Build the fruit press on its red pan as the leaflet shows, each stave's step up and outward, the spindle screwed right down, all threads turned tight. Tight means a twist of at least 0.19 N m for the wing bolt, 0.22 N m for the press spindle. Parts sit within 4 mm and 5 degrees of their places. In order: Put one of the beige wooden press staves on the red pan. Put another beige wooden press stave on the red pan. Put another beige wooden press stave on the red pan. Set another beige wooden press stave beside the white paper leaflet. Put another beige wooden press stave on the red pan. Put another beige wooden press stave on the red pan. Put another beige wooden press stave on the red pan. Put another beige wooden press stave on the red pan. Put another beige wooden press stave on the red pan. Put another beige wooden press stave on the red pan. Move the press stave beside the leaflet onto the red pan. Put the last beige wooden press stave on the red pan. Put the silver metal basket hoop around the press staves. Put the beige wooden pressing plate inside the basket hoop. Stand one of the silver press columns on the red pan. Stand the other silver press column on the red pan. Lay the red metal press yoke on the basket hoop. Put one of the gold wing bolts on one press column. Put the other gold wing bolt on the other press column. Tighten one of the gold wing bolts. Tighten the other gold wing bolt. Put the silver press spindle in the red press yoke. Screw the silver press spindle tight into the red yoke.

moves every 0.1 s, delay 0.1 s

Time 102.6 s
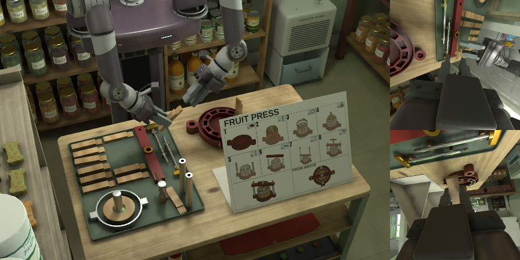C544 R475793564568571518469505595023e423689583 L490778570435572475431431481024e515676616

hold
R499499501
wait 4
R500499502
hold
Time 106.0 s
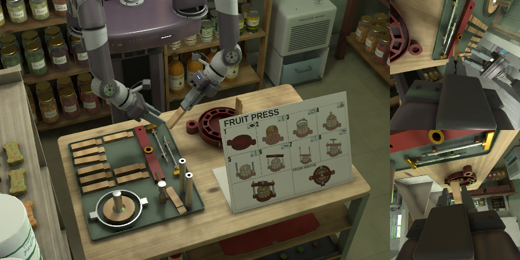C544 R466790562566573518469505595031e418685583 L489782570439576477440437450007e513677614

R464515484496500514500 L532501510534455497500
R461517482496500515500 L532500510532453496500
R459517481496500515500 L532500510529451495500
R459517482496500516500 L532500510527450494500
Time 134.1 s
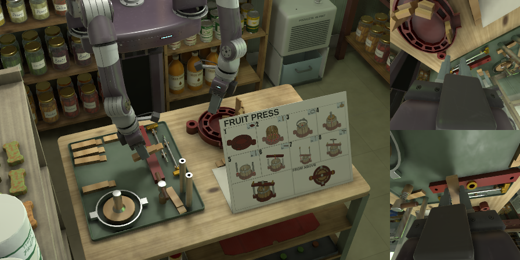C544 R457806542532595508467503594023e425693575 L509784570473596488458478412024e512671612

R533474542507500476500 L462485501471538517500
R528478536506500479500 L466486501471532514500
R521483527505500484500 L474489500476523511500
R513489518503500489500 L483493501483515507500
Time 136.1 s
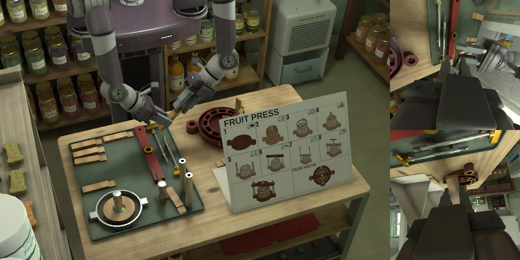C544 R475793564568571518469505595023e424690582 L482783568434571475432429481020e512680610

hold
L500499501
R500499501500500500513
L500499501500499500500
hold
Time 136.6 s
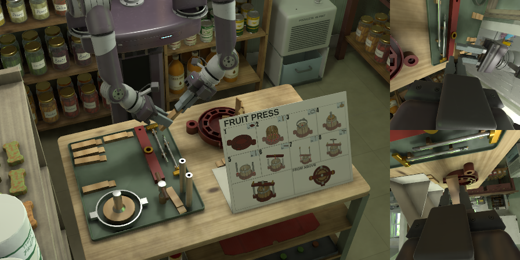C544 R475793564568570519469505595024e424690582 L482783568434570475432429481007e512680610

hold
R498499501
R494494500
R489490498500500500496 L500499501
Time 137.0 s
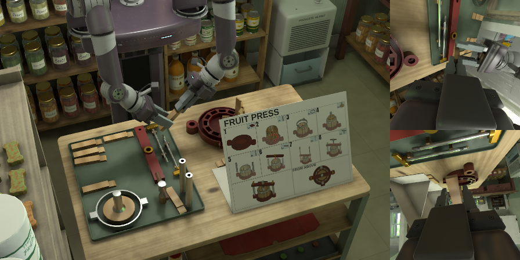C544 R475793564568570519469505595036e423690582 L483783568434571474432429481007e512680610

R483490493499500502500 L503497502501499499500
R477494487498500505500 L507495503503498498500
R470504478497500510500 L512497503508494494500
R463515469497500515500 L518502503514489489500
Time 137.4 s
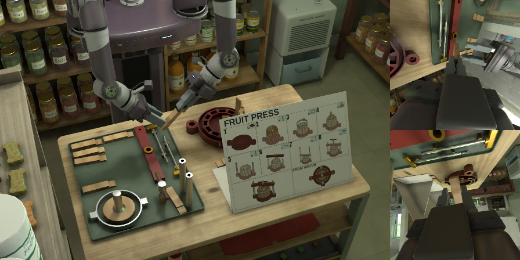C544 R468790561566573518469505595032e419686582 L484782569435572475431431478007e512678611

R457521461496500518500 L524505503520483484500
R454523458494500520500 L529506505523478480500
R454522459494500520500 L532506505522475477500
R454521460494500520500 L532505505519475476500
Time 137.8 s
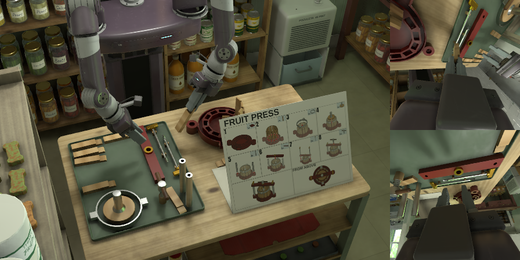C544 R450798546547587513468503595032e415689576 L494784570457589484428456446007e509673612

R454521459494500520500 L529504504515477478500
R453521458494500520500 L525503503511480481500
R456519460494500519500 L522504502507485485500
R461517465494501518500 L520506502504490489500
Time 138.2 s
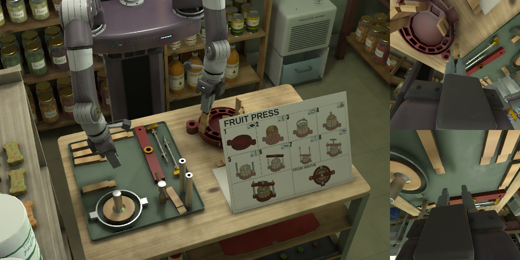C544 R430807528521598507467500594032e412696569 L506786571490599497444492418007e504671610

R472512475495501514500 L516508502502495494500
R482507484497500509500 L513508502501498498500
R490503492498500505500 L508505502
hold
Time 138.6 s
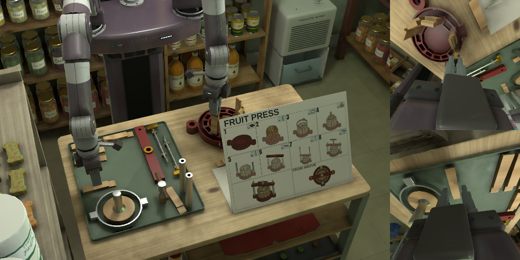C544 R417813517502600502467499595032e411705565 L513789571500600500452500412007e505673608

hold
R500499501
hold
hold
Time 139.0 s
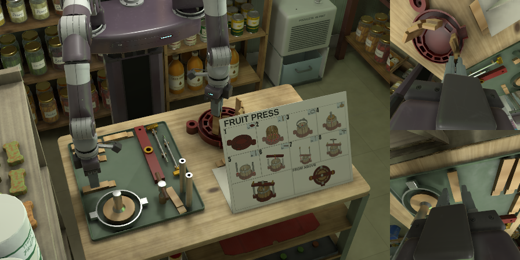C544 R416813516500600501468499595032e411705565 L514790571500600500452500412007e506674608

hold
R500505501500499500500 L500503502
R500511501 L500507504
R500514501 L500510503
R500514501 L500511502
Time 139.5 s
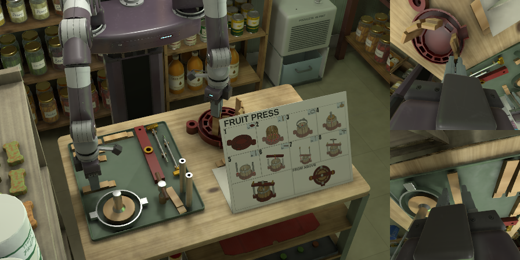C544 R416817516500600501467499594032e411708564 L514792572500600500451500413007e506675607

R500512501 L500512501
R500510501 L500511501
L500507501
R501501501499500500468 L501504502500500501513
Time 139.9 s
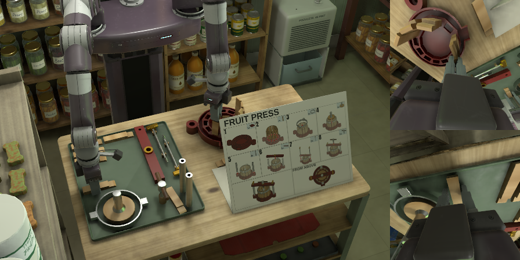C544 R416822516500600501467499594032e411712563 L514796572500600500452500412007e506678605

hold
L501503500
R500499501
R499498502 L499498502
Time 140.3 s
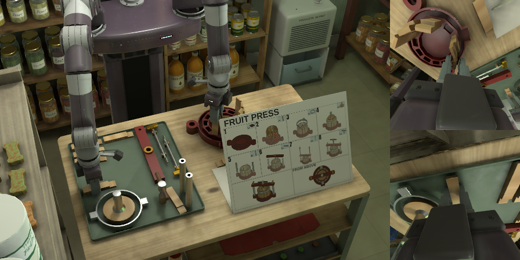C544 R417822516500600500467500594023e411713563 L514798571499600500452500412020e507679604

R499492502 L499494502
R501485503500500499500 L500489501
R508481508501500497500 L500482501499501500500
R517481515502500494500 L499479501499502501504
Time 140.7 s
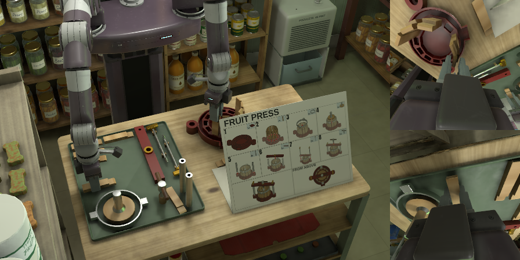C544 R417818516501600500467500594023e411710564 L514794572499600500452500413020e507677605

R529481526503500489500 L496481501499504504500
R540482536505500485500 L493486500497506506500
R548481542506500482500 L487490500495511510500
R551480544506500480500 L483492500493515514500
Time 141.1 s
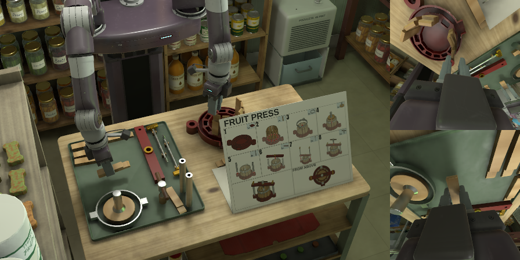C544 R431811528518598505467501594023e413700568 L511787571493600497445494417020e507672609

R553479545506500479500 L477490500489520518500
R552479546506500479500 L473487499484523521500
R552479546506499479500 L471486498480524522500
R551479545506499480500 L471485498478524522500e516507502
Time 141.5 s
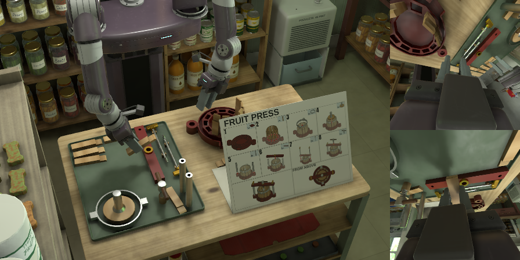C544 R453802546545589512468504595023e417692574 L501783571465593486429464440024e510670613

R546480540505500481500 L474486498479520519500e514509499
R539482534505500484500 L479489498481516515500e511509497
R528487525504500488500 L485492500486511511500
R518491516502500492500 L490494501491506507500
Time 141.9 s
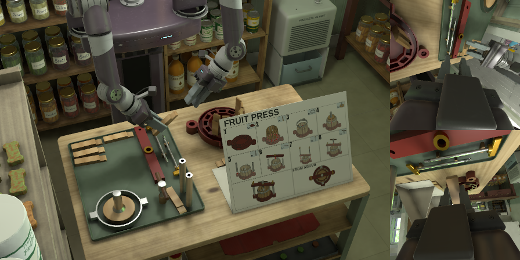C544 R471794562564575518469505595023e422689581 L491778570438575476429434475024e515673613

R509496509501500495500 L495497501496503503500
L498499501
hold
hold
